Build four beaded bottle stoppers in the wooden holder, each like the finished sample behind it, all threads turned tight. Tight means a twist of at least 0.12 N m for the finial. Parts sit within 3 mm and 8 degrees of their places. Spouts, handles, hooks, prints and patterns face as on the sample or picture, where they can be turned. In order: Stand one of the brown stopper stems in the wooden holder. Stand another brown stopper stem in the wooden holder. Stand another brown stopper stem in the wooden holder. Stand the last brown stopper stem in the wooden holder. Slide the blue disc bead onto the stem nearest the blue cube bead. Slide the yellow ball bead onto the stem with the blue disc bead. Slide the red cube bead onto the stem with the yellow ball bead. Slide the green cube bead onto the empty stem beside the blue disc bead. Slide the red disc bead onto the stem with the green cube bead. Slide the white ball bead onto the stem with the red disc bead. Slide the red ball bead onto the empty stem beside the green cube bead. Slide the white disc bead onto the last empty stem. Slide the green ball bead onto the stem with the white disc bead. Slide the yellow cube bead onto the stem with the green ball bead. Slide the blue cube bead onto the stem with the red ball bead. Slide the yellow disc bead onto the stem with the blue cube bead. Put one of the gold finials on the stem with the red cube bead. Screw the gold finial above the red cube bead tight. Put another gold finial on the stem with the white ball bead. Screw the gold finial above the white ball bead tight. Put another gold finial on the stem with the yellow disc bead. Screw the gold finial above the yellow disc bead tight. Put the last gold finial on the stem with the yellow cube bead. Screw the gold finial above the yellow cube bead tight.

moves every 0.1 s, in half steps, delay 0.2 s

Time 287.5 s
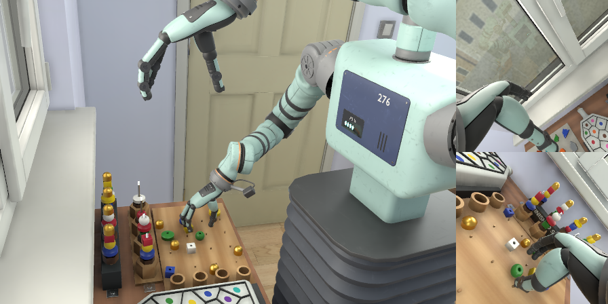C526 R495662467500600500406500466043t513512605i520568606m505567605e549620543 L488543382500600500593500537081t513510603i518411604m503410605e565509339

R501522502t500506499i500497499
R501526502t500503500i500497500m500498500
R500526500t500502500
R500520500t500505499i499497500m500497499
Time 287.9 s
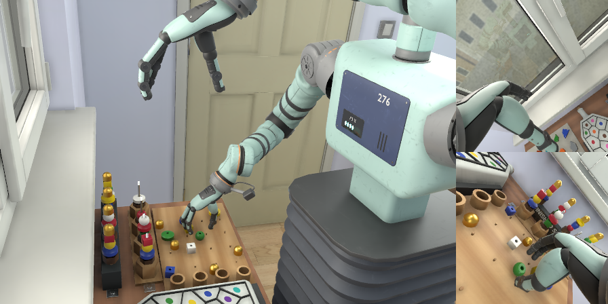C526 R495665468500600500406500466038t513515604i520565605m505566605e550620542 L488543382500600500593500537081t513510603i518411604m503410605e565509339

R502512499t500501500i500499500m500499500
Rt500505499i500497499m500497499
R502500499t500498500i500499500m500499500
R502498499
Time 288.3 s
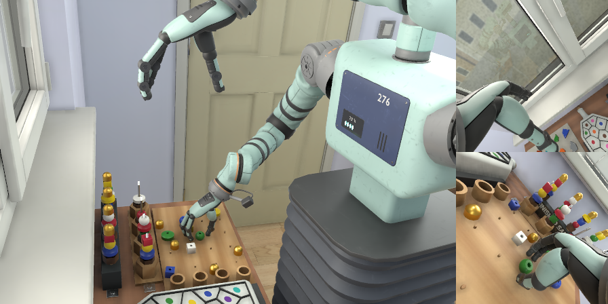C526 R494670468500600500406500466033t513518604i520563605m505564605e550620542 L488543382500600500593500537081t513510603i518411604m503410605e565509339

hold
Rt500501500i500498500m500498500
Rt500508500i500495500m500492500
Rt500509500m500490500
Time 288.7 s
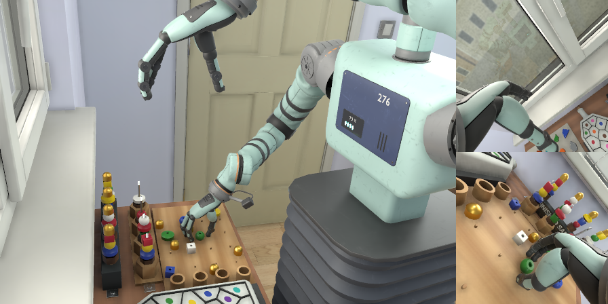C526 R494670468500600500406500466033t513516604i520562605m505563605e550620542 L488543382500600500593500537081t513510603i518411604m503410605e565509339

Rt500503500i500495500m500496500
Rt500502500i500495500m500496500
Rt500501500i500499500m500499500
Rt500505499i500499499m500497499
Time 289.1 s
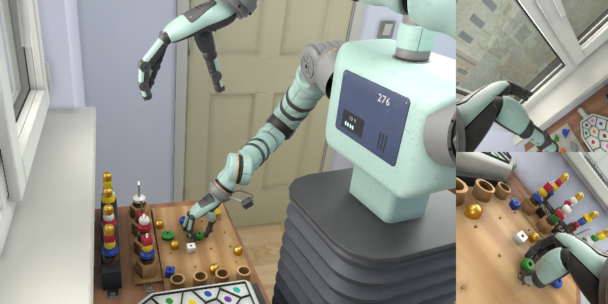C526 R494670468500600500406500466021t513522604i520556605m505556605e550620542 L488543382500600500593500537081t513510603i518411604m503410605e565509339

Rt501507498i500499499
R502496501t500505499m500498499
R499484502
R489468505t500504499i499498500m500497499
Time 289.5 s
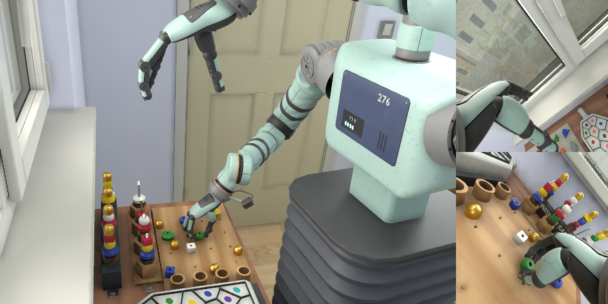C526 R494670468500600500406500466019t513524604i520556605m505555605e550620542 L488543382500600500593500537081t513510603i518411604m503410605e565509339

R473448514500498500500t500506499i499497500m500496499
R457430523500496500500e453468524
R446424528500496500500e444458528
R438424532500496500500i500497499m500496499
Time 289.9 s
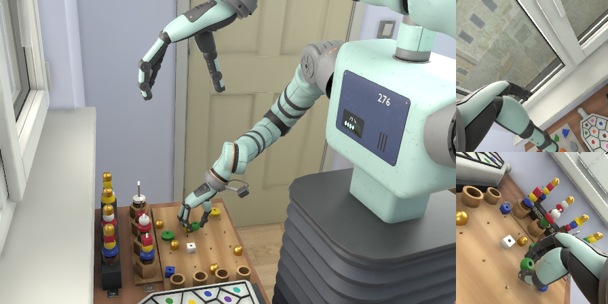C526 R490661470500600500406500465019t513524604i520556605m505555605e547618544 L488543382500600500593500537081t513510603i518411604m503410605e565509339

R435428533500496500500
R431434536
R425450538501496502500
R420466541501494502500t501507498
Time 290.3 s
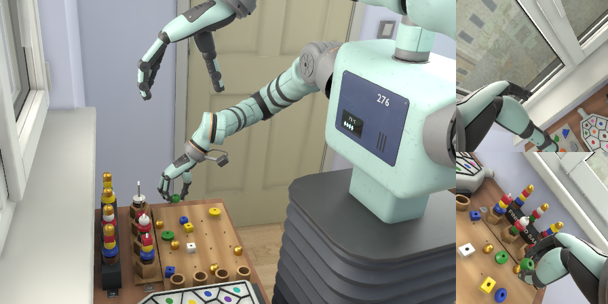C526 R475646477501600500408501462019t513523604i520555605m505555605e535608550 L488543382500600500593500537081t513510603i518411604m503410605e565509339

R422482541500496500500t501509498i499497499m500495498
R429492537500496500500t501510498i499496499
R447496527
R471496516501498502500
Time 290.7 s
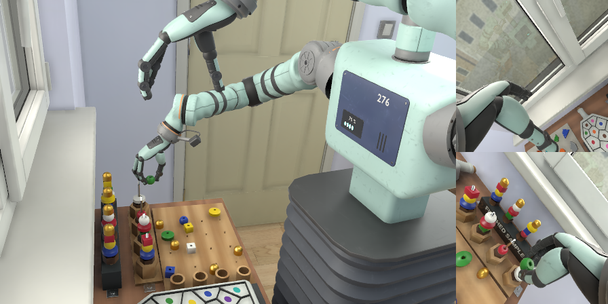C526 R458640486501600500409501459018t513524604i520555605m505554605e527598553 L488543382500600500593500537081t513510603i518411604m503410605e565509339

R490496507
Rt500506498i500497499m500496498
hold
Rm500496499
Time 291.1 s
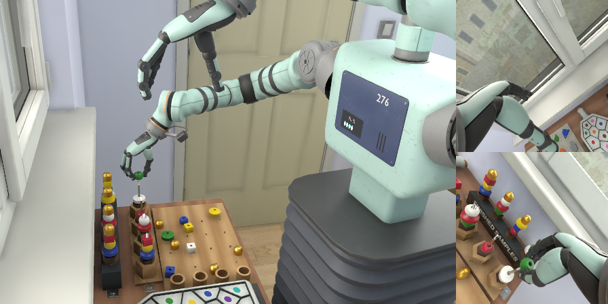C526 R452640489501600500409500457018t513524604i520555605m505554605e524596552 L488543382500600500593500537081t513510603i518411604m503410605e565509339

hold
hold
R502502499
R502506499
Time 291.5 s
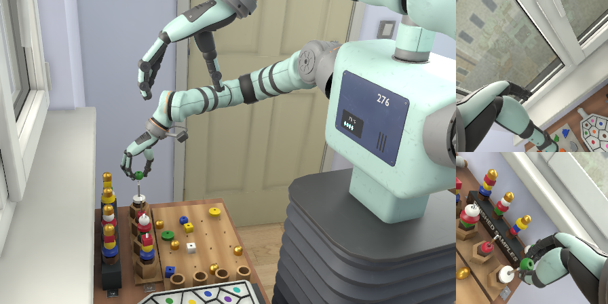C526 R452640489500600500409500458019t513523604i520555605m505554605e524596552 L488543382500600500593500537081t513510603i518411604m503410605e565509339

R502510499
R502512499
R502514499
R504518499
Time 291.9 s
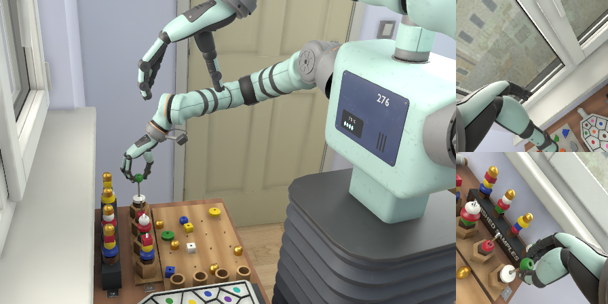C526 R451643489500600500409500457019t513523604i520555605m505554605e525598552 L488543382500600500593500537081t513510603i518411604m503410605e565509339

R504524499
R502530499
R502532499
R504528499
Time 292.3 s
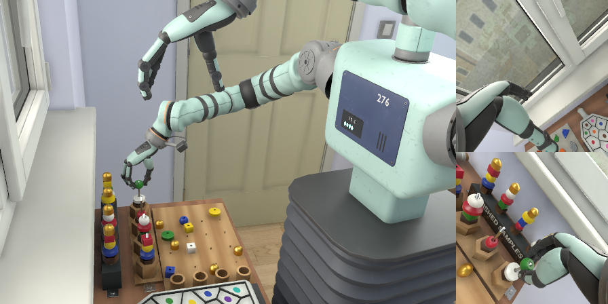C526 R451649489500600500409500457019t513523604i520555605m505554605e526601550 L488543382500600500593500537081t513510603i518411604m503410605e565509339

R504518499
R502508499
hold
hold
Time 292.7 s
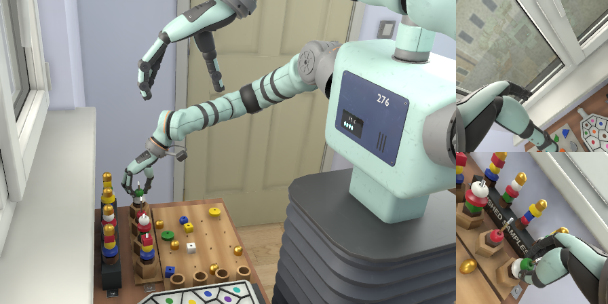C526 R452654489500600500409500458019t513523604i520555605m505554605e527603549 L488543382500600500593500537081t513510603i518411604m503410605e565509339

Rt500506499i500498500m500497499
Rt500502500i500499500m500499500
Rt500499500i500501500m500501500
Rt500499500m500502500
Rt500498500i500502500m500502500
Rt500498500i500503500m500503500
Rt500494500i500506500m500507500
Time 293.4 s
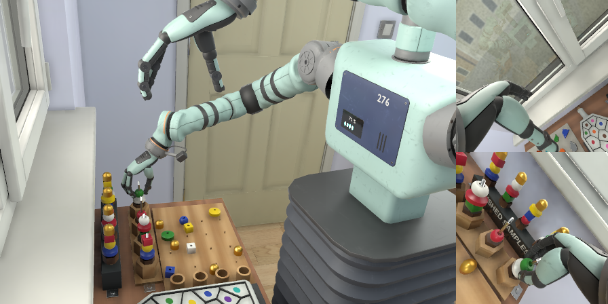C526 R452654489500600500409500458021t513522604i520556605m505555605e527603549 L488543382500600500593500537081t513510603i518411604m503410605e565509339

Rm500507500
Ri500504500
Ri500502500
hold
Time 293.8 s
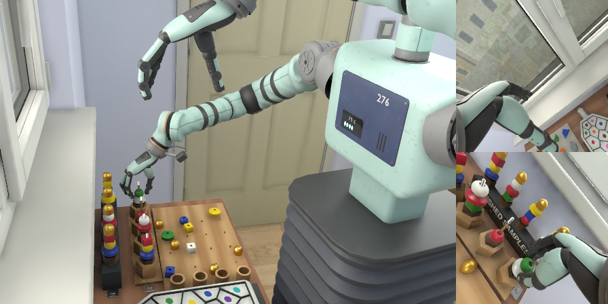C526 R452654489500600500409500458033t513517604i520561605m505562605e527603549 L488543382500600500593500537081t513510603i518411604m503410605e565509339

Rt500499500i500501500
R502494499
R502482499
R504468499
R506452498
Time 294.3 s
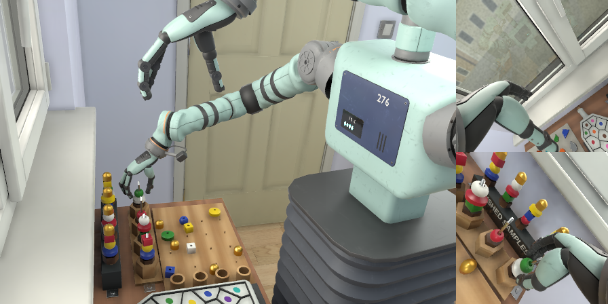C526 R451653489500600500409500458036t513515604i520563605m505564606e527602549 L488543382500600500593500537081t513510603i518411604m503410605e565509339

R511440495
R530452487
R550476480
R571498472
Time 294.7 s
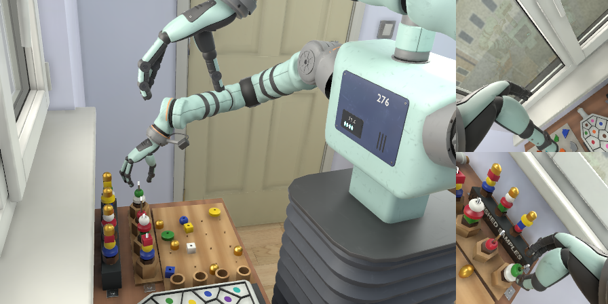C526 R453643488500600500409500458036t513515604i520563605m505564606e526599551 L488543382500600500593500537081t513510603i518411604m503410605e565509339

R586516465e537532500
R584536466
R578554467
R573562471500498500500
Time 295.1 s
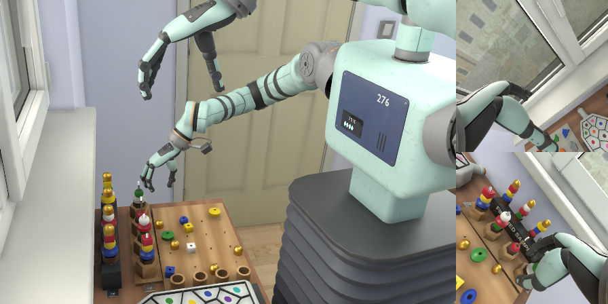C526 R469645482500600500409500458036t513515604i520563605m505564606e531601553 L488543382500600500593500537081t513510603i518411604m503410605e565509339

R565562473
R548548480
R532530487
R517512493
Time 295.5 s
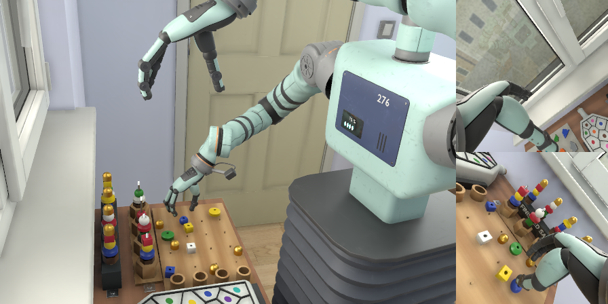C526 R484659476500600500410500457036t513515604i520563605m505564606e543611550 L488543382500600500593500537081t513510603i518411604m503410605e565509339

hold
hold
hold
R501508502500498500500t500502500m500498499
R501520502500496500500t500506499i499498500m500496499
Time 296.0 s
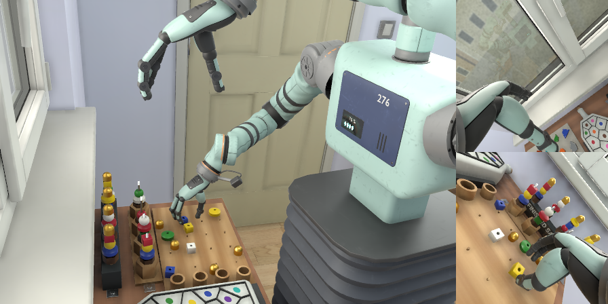C526 R487661475500600500410500457036t513515604i520563605m505564606e546614549 L488543382500600500593500537081t513510603i518411604m503410605e565509339

R500526500500496500500t500501500i499500500m500499500
R502528499t500505500i500498500m500498500
R502522499t500498500i500499500m500501500
R502512499
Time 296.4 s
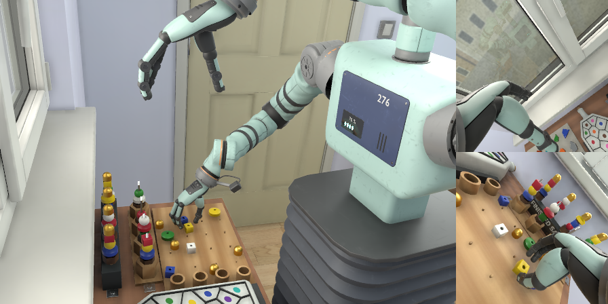C526 R486667475500600500411500455031t513518604i520562605m505561605e547615548 L488543382500600500593500537081t513510603i518411604m503410605e565509339

R502504499
hold
hold
hold
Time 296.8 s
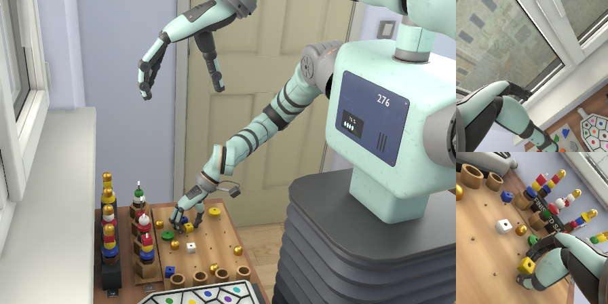C526 R486670475500600500411500455033t513517604i520561605m505562605e547615548 L488543382500600500593500537081t513510603i518411604m503410605e565509339

Rt500505500i500496500m500495500
Rt500510500i500491500m500490500
Rt500503500i500499500m500499500
Ri500500501m500499500
Rt500502500i500496500m500497500
Ri500495500m500496500
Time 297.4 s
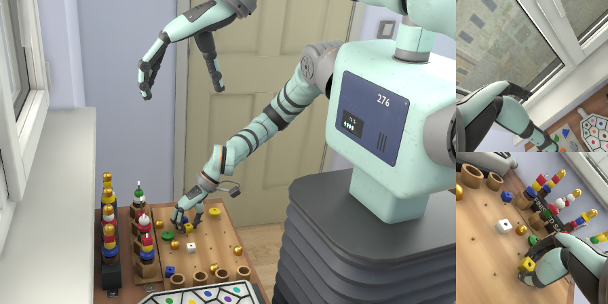C526 R486670475500600500411500455020t513523604i520556605m505556605e547615548 L488543382500600500593500537081t513510603i518411604m503410605e565509339

Rm500496500
Rt501500500i500499500m500500499
Rt501504499i500498499m500498499
Rt501508498i499496499m500497499
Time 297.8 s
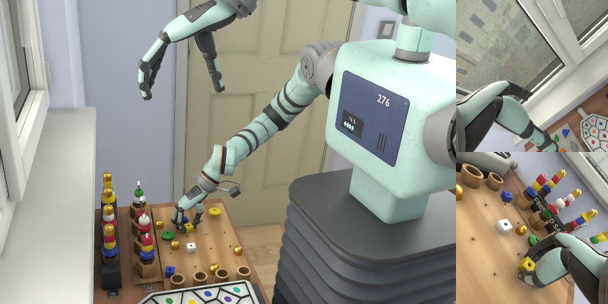C526 R486670475500600500411500455019t513523604i520554605m505554605e547615548 L488543382500600500593500537081t513510603i518411604m503410605e565509339

Rt501510498i499495499m500496499
Ri499495499
R502488499t500510498i499494499m500495499
R500474500i500493498
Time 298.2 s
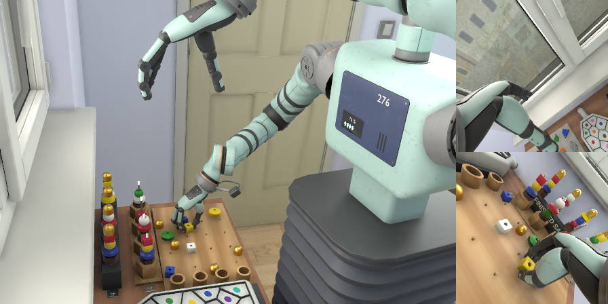C526 R486670475500600500411500455017t513524604i520554605m505554605e547615548 L488543382500600500593500537081t513510603i518411604m503410605e565509339

R489454505
R472430512
R455416519
R442416523
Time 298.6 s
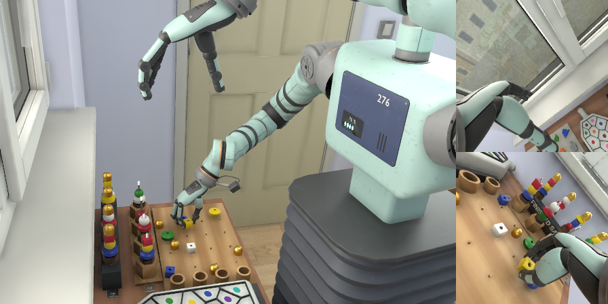C526 R485664476500600500411500455016t512524604i520553605m506553605e545613549 L488543382500600500593500537081t513510603i518411604m503410605e565509339

R431424528
R423432530
R420448533
R418468534t502511497i499495499m499495498
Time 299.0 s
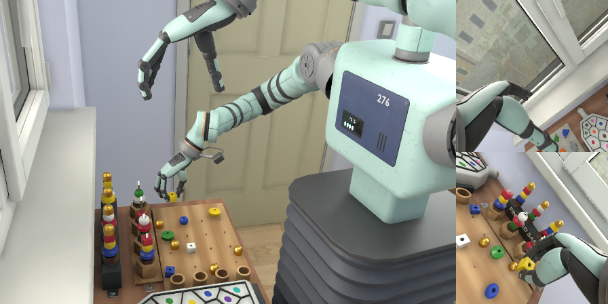C526 R472647481500600500411500455016t512524604i521552605m506553605e534603553 L488543382500600500593500537081t513510603i518411604m503410605e565509339

R433484527
R455492519
R478496510
R495496504
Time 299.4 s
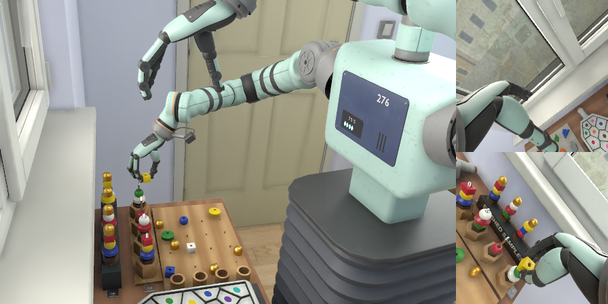C526 R454640488501600500411501455016t513524604i521553606m505553605e524595553 L488543382500600500593500537081t513510603i518411604m503410605e565509339

R502496499
hold
hold
R501502498500506500500
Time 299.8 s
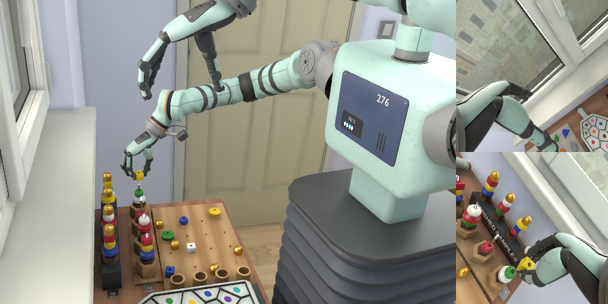C526 R452640489500600500411500455016t513524604i521553606m505553605e524595553 L488543382500600500593500537081t513510603i518411604m503410605e565509339

R501506498500510500500
R502510499500508500500
R502514499
R504516499
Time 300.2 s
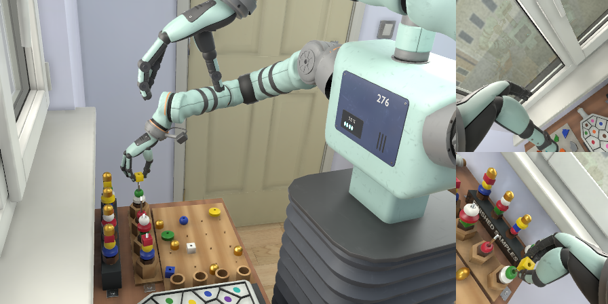C526 R451641489500600500409500459016t513524604i521553606m505553605e524596552 L488543382500600500593500537081t513510603i518411604m503410605e565509339

R504516499
R502520499
R502522499
R504514499
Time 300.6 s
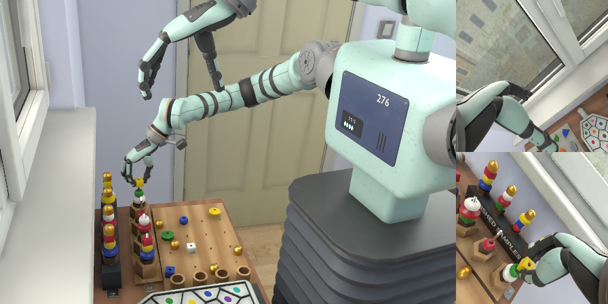C526 R451645489500600500409500460016t513524604i521553606m505553605e525599551 L488543382500600500593500537081t513510603i518411604m503410605e565509339

R504506499
R502500499
hold
hold
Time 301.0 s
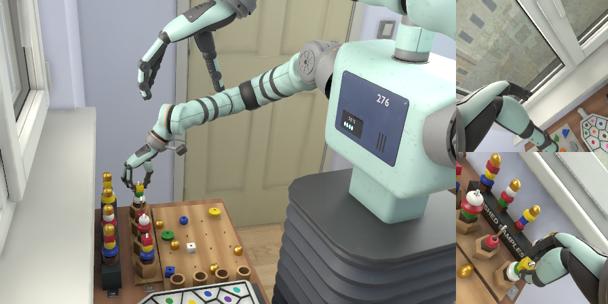C526 R452649489500600500409500459016t513524604i521553606m505553605e526601550 L488543382500600500593500537081t513510603i518411604m503410605e565509339

Rt501508498i499495499m500497499
Rt500503500i500498500m500499500
Rt500499500i500501500m500501500
Rt500499500i500502500m500501500
Rt500498500i500502500m500502500
Rt500498500i500503500m500503500
Rt500495500i500507500m500506500
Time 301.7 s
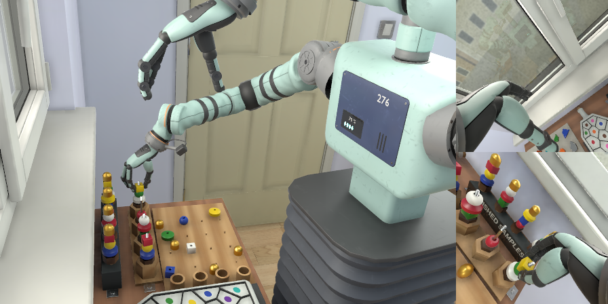C526 R451649489500600500409500460020t513522605i521555606m505555605e526601550 L488543382500600500593500537081t513510603i518411604m503410605e565509339

Rt500495500i500507500m500506500
Rm500505500
Ri499502499
hold
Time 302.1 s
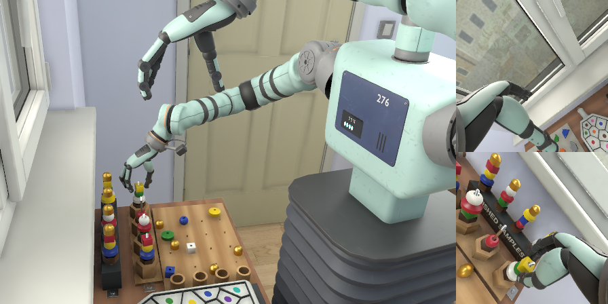C526 R451649489500600500409500460031t512517605i521562606m505561605e526601550 L488543382500600500593500537081t513510603i518411604m503410605e565509339

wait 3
R502494499
R502482499
R503470497
R506462492500496500500
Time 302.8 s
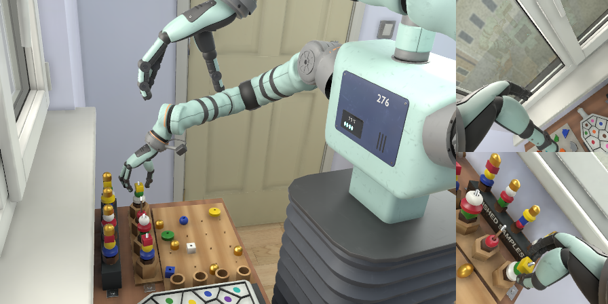C526 R451648489500600500409500460033t512517605i520562605m505562605e526601550 L488543382500600500593500537081t513510603i518411604m503410605e565509339

R512460482498492501500
R519472465496484501500
R527488449496474501500
R532494437494468502500
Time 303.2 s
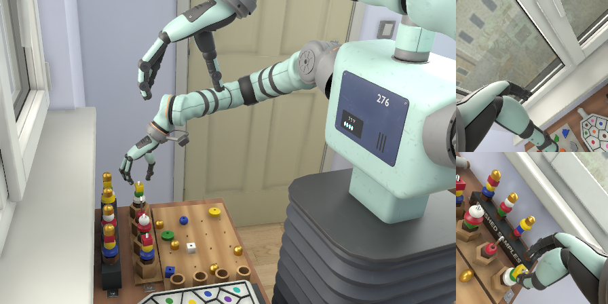C526 R453641486500600499410500455033t512517605i520562605m505562605e524597552 L488543382500600500593500537081t513510603i518411604m503410605e565509339

R535496434492466502500
R535496432492464502500
R537498431492464500500
R537498431491466498500
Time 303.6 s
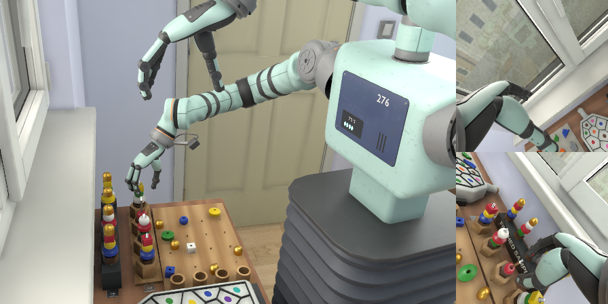C526 R460641473499600495424496435033t512517605i520562605m505562605e522599549 L488543382500600500593500537081t513510603i518411604m503410605e565509339

R535496432493466498500
R535496432493466498500e479516464
R535498432491464498500e481518462
R535502432491464498500e478516458
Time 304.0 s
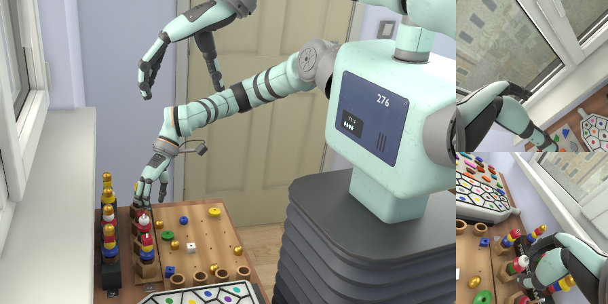C526 R467641457502599490444493418033t512517605i520562605m505562605e518601544 L488543382500600500593500537081t513510603i518411604m503410605e565509339

R535510432493466498500e479520454
R533530434495468497500e485528448
R531554441495470497500
R523570456495476497500
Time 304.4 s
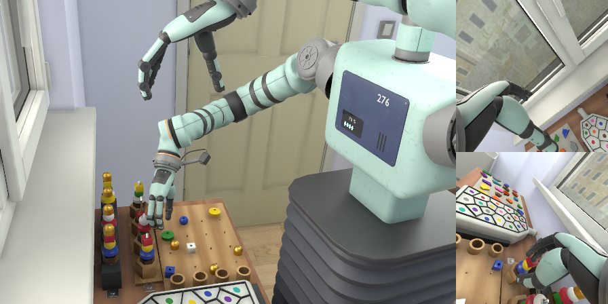C526 R475643442507599486468489406033t512517605i520562605m505562605e514605535 L488543382500600500593500537081t513510603i518411604m503410605e565509339

R515572473496486499500
R509552487498494501500
R505528496
R502510501
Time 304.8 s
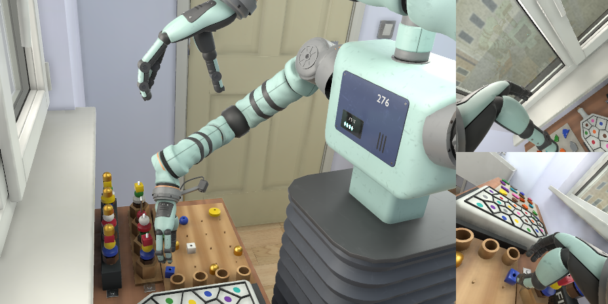C526 R479659433512598484482486403033t512517605i520562605m505562605e515612525 L488543382500600500593500537081t513510603i518411604m503410605e565509339

hold
hold
R502498499
Rt500502500i500498500m500498500
R502502499t500505499i500499500m500498499
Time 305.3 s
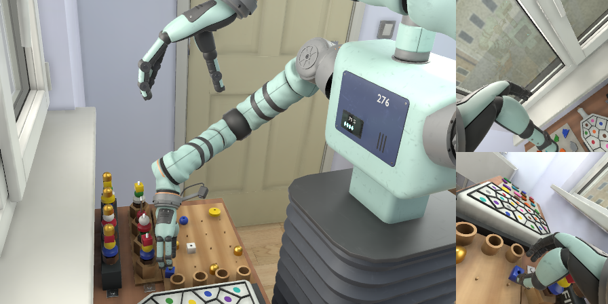C526 R479661433511598484483486402033t512517605i520562605m505562605e516614524 L488543382500600500593500537081t513510603i518411604m503410605e565509339

R500510500500502500500t501509499i500497500m500496499
R500516500t500501500i501500500m500499500
R502520501i500499500
R504520501
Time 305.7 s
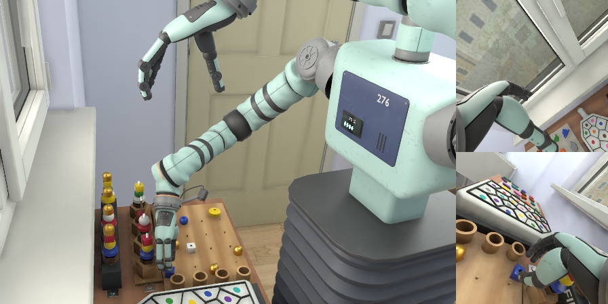C526 R479664433511598484482486403024t513523604i520560605m505559605e517615523 L488543382500600500593500537081t513510603i518411604m503410605e565509339

R502518499t500498500
R502514499
R502508499
R502506501t500499500
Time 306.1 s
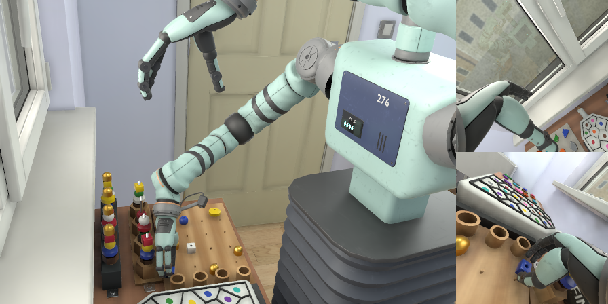C526 R479668433511598484482486403028t513520604i520560605m505560605e518616522 L488543382500600500593500537081t513510603i518411604m503410605e565509339

hold
hold
Rt499498501
R504504499t499500501i500498500m500497500
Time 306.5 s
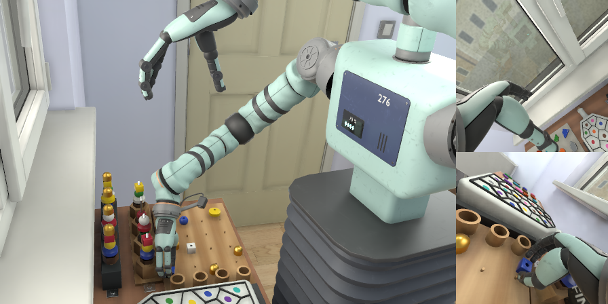C526 R479668433511598484482487403027t513520604i520560605m505560605e517616521 L488543382500600500593500537081t513510603i518411604m503410605e565509339

Rt499503501i500496500m500495500
R506504498t499504500i500496500m500495500
Rt500504500i500496500m500495500
Rt500505500i500496500
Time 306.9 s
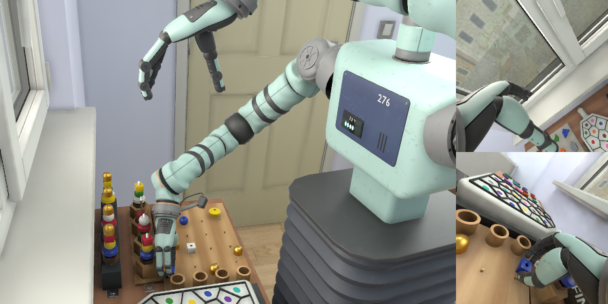C526 R479668433511598485482487403023t513521605i520557605m505556605e517616521 L488543382500600500593500537081t513510603i518411604m503410605e565509339

Rt500501500i500501500m500499500
Rt500503499i500499500m500498499
Rt500507498i499497499m500495498
Rt500509497i499495498
